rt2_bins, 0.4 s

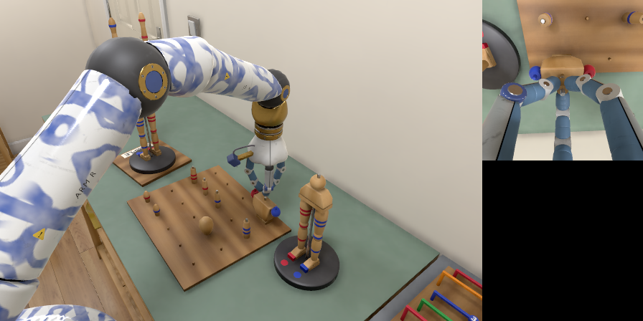R 622 202 112, 0 2 -100, 53 85 2, 7, tips 0 -12 146, 10 5 146, -10 6 146. Base. Camera 204 -283 624, 48 67 -56, 81 -59 -1

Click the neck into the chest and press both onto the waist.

0 129 128 125 129 129 128 235 128 128 128 128 128 128 128 128 128 128 128 128
